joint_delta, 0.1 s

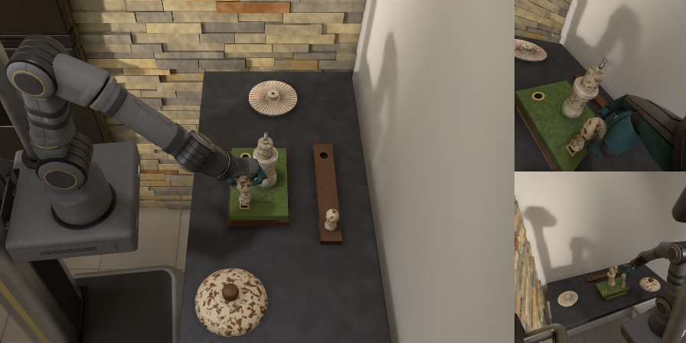R joints 5 -1 -12 131 52 28 -63, 435 -26 138, -3 17 -98, 99 13 0, 30, tips 12 17 104, 20 60 105, 5 60 105. Torso joints 531. Base. Camera 383 -779 1134, 7 61 -79, 99 -11 0

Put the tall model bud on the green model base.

R501503498502510499488485t503527491i498486496m500487495 B500500500
